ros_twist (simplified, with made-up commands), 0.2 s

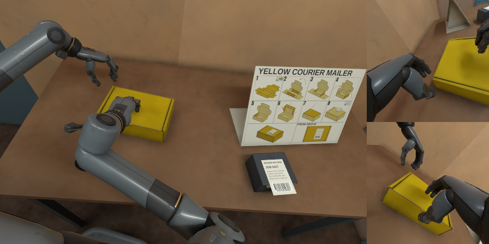R 485 18 110, 30 5 -95, 95 8 30, 58, tips 17 9 124, 27 83 125, 6 83 125, -16 83 121. L 630 159 107, -14 -23 -96, -74 67 -5, 43, tips 17 -16 123, 26 -76 125, 6 -76 125, -15 -76 121. Base. Camera 124 -216 654, 60 7 -80, 25 -96 11

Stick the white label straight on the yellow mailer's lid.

right_twist: {linear: {x: -0.014, y: -0.235, z: -0.012}, angular: {x: 0.05, y: -0.18, z: 0.02}}
right_gripper: {position: 0.055}
right_thumb: {thumb_x: 0.003, thumb_y: 0.010, thumb_z: -0.001}
right_index: {index_x: -0.001, index_y: -0.005, index_z: 0.000}
right_middle: {middle_x: 0.000, middle_y: -0.010, middle_z: 0.000}
right_ring: {ring_x: 0.000, ring_y: 0.000, ring_z: 0.000}
left_twist: {linear: {x: -0.083, y: -0.046, z: 0.065}, angular: {x: 0.33, y: -0.37, z: -0.66}}
left_gripper: {position: 0.039}
left_thumb: {thumb_x: 0.000, thumb_y: -0.012, thumb_z: -0.003}
left_index: {index_x: -0.002, index_y: 0.006, index_z: -0.002}
left_middle: {middle_x: 0.000, middle_y: 0.008, middle_z: -0.003}
left_ring: {ring_x: 0.000, ring_y: 0.000, ring_z: 0.000}
cmd_vel: {linear: {x: 0.000, y: 0.000}, angular: {z: 0.00}}
